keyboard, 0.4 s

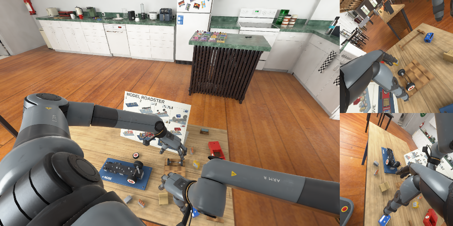R 12 580 200, -1 100 0, -66 -1 75, 96, tips 17 -13 122, 29 106 123, 6 107 125, -18 107 121. L 12 644 426, -1 100 -1, -98 -1 19, 96, tips 17 10 123, 29 -103 124, 6 -104 125, -13 -40 67. Base. Head 38 41. Camera 756, 0 65 76, 100 0 0

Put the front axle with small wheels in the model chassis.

L> d15 f23 w4 q7
